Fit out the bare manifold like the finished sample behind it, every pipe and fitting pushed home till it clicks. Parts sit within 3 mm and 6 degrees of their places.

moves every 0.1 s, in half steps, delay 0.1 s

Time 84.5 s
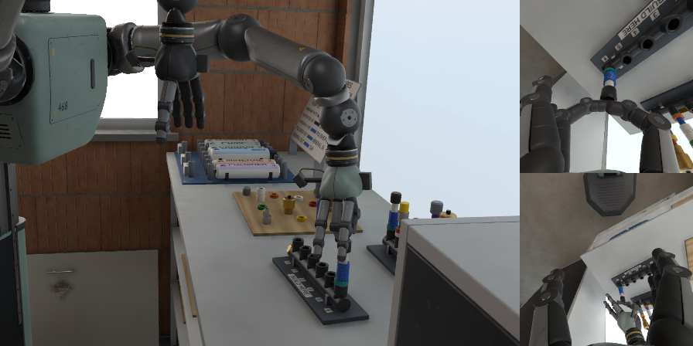C515 R464551513500600500521500598126t500425645i523574647m500574647r477574647e429465447 L543603511510599490548504588000t500508626i523413641m500496628r477412640e489514576

L497452537i500490493r500488490
L504454568i500493494m500489502
L512472593498498501500i500495495r500497497
L518492606e510486587
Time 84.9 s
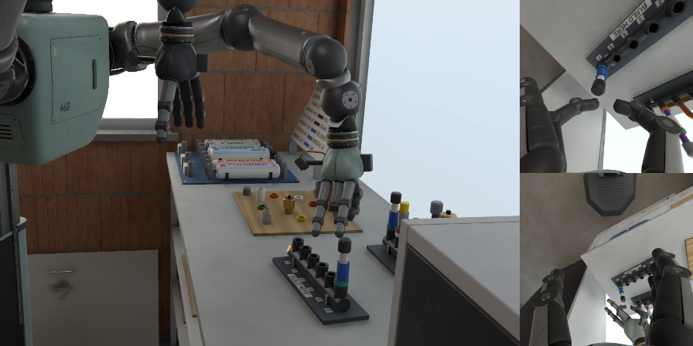C515 R463551513500600500521500598126t500425645i523574647m500574647r477574647e429465447 L544594521511599489548504588022t500520628i523401633m500481630r477398629e492508590

L519508609501498502500i500496496
L517512610i500496496
L514516607500496500500
L515516609
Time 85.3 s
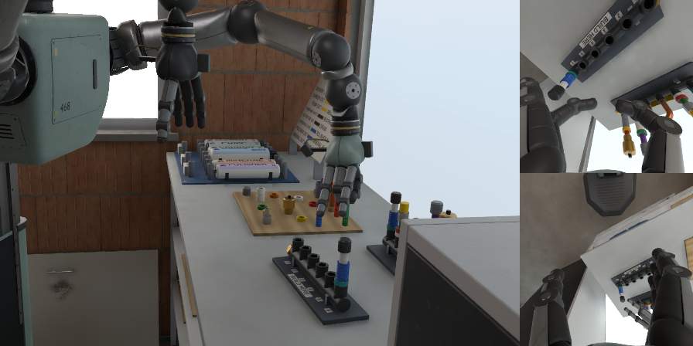C515 R464551514500600500521500598126t500425645i523574647m500574647r477574647e429465447 L548596544510599489546505588024t500522629i523402633m500480630r477398629e492507609

L516516611500496500500i500496496
L515516609e491508562
L516516606502498499500e487504557
L517514608502496499500e486504553
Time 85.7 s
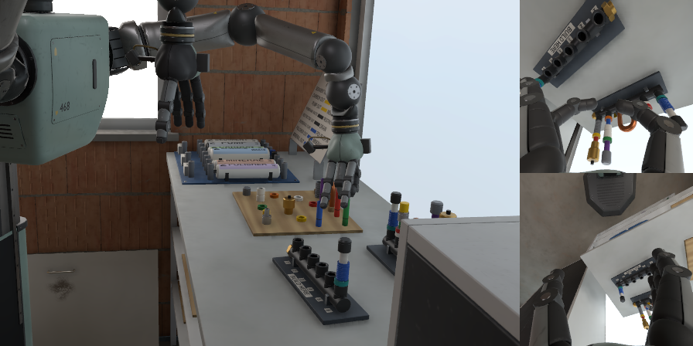C515 R464551514500600500521500598126t500425645i523574647m500574647r477574647e429465447 L552599569510599489544505590024t500522629i523402633m500480630r477398629e489509625

L516514604i500496496
L514514607500498500500
L514516607500496500500
L514516607
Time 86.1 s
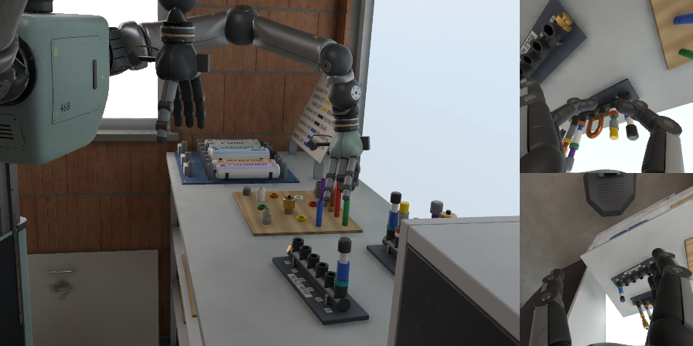C515 R464551514500600500521500598126t500425645i523574647m500574647r477574647e429465447 L556603592511599489542505591024t500522629i523402633m500480630r477398629e485511637

L514516607i500496496
L514518607502498499500
L514522601502496499500
L513524590
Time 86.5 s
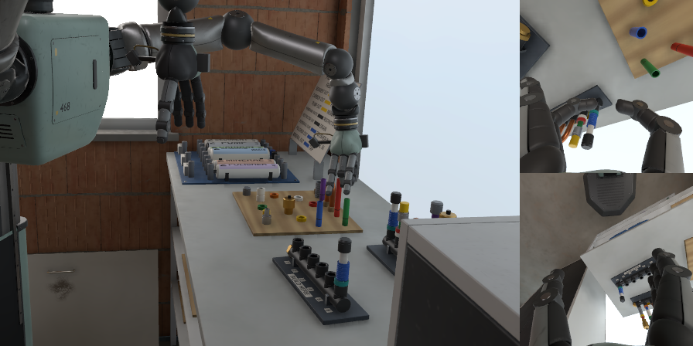C515 R464551514500600500521500598126t500425645i523574647m500574647r477574647e429465447 L560607616511599490540505591024t500522629i523403634m500480630r477398629e483515644

L509528573i500496496
L505530553
L501524529
L498518513500498500500
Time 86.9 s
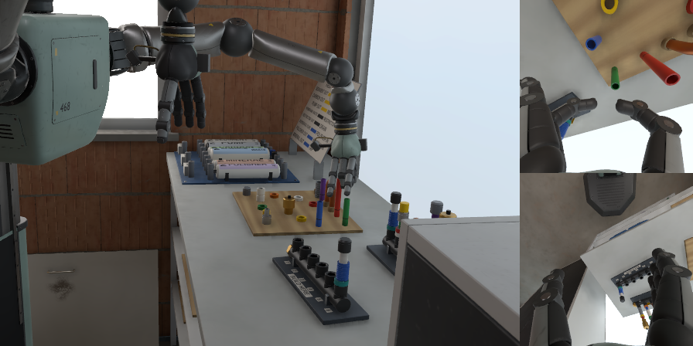C515 R464551514500600500521500598126t500425645i523574647m500574647r477574647e429465447 L563614631511599490540505592024t500522629i523403634m500480630r477398629e483519645

L499508503i500496497
hold
hold
Li500496496
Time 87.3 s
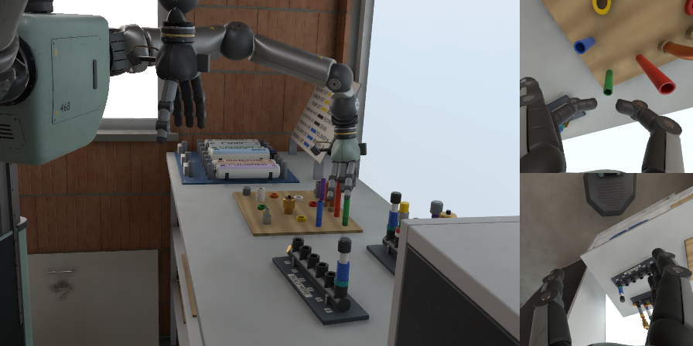C515 R464551514500600500521500598126t500425645i523574647m500574647r477574647e429465447 L563616632511599490539505592024t500522629i523401632m500480630r477398629e483520645

hold
Li500496497
L494498496i500498498
Li500497497
L497496497
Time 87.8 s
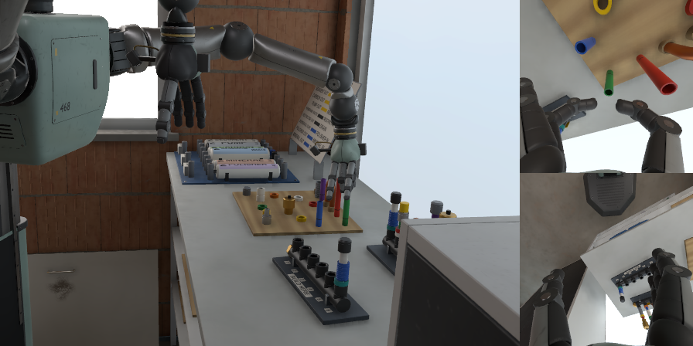C515 R464551514500600500521500598126t500425645i523574647m500574647r477574647e429465447 L562616631511599490539505592024t500522629i523399630m500480630r477398629e483520645

hold
hold
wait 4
L496510499
L496524499502502499500
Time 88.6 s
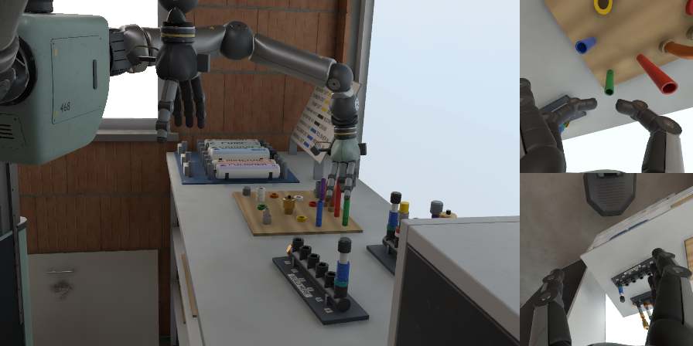C515 R464551514500600500521500598126t500425645i523574647m500574647r477574647e429465447 L563616631511599490539505592024t500522629i523398629m500480630r477398629e483520645

L496534499
L497536499
L497528499
L497518497
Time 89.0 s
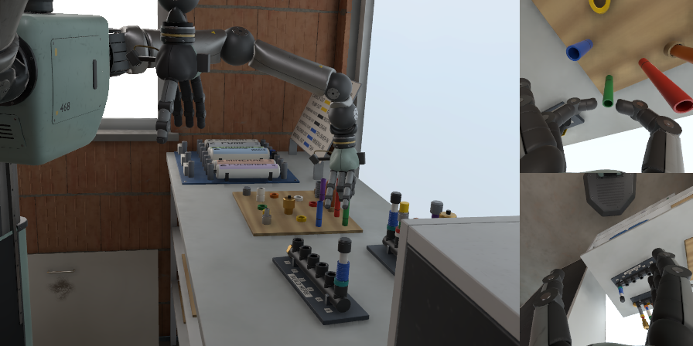C515 R464551514500600500521500598126t500425645i523574647m500574647r477574647e429465447 L563624631511599490540505592024t500522629i523398629m500480630r477398629e484525644

L497506499
L497500499
hold
hold
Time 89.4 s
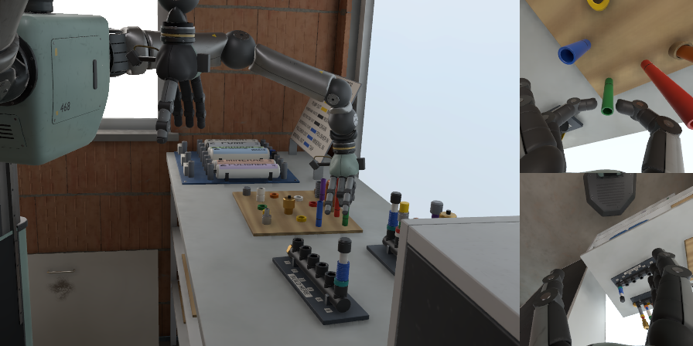C515 R464551514500600500521500598126t500425645i523574647m500574647r477574647e429465447 L563626631511599490540505592024t500522629i523398629m500480630r477398629e484525644

hold
Lt500496500m500503500
Lt500495500m500505500
hold
Lt500496500m500505500
Lm500505500
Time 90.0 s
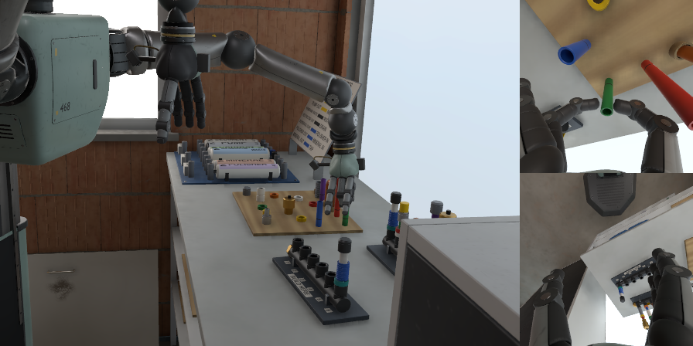C515 R464551514500600500521500598126t500425645i523574647m500574647r477574647e429465447 L563626631511599490540505592016t500518629i523398629m500484630r477398629e484525644

Lt500497500m500505500
Lt500500499m500502499r500500501
Lt500497497i500504504m500505496r500502502
Lt500495496i500506505m500510494r500506505
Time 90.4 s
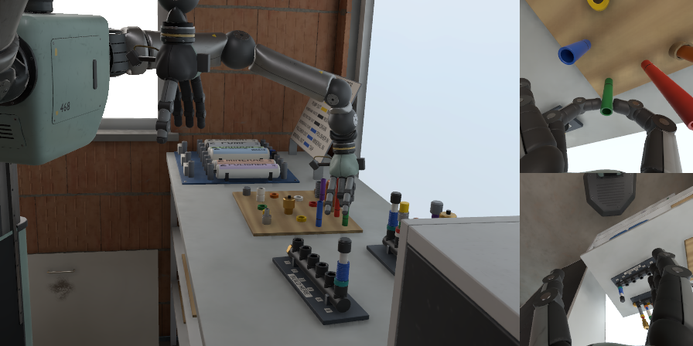C515 R464551514500600500521500598126t500425645i523574647m500574647r477574647e429465447 L563626631511599490540505592013t500517629i523398629m500487631r477397629e484525644

Lt500494496i500506505m500510494r500506505
L496490499t500493497i500506505m500511495r500506505
L495476497i500506505r500506505
L497462497i500507505r500507505
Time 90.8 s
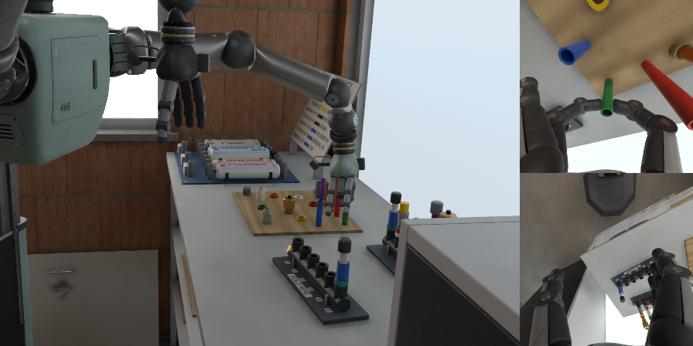C515 R464551514500600500521500598126t500425645i523574647m500574647r477574647e429465447 L562625632511599490540505592010t500516628i523403634m500488629r477403634e484525644

L497450497r500507504
L492440484500502500500r500507504
L489426461500504500500i500505503r500507504
L484430434500510500500i500505503r500507504
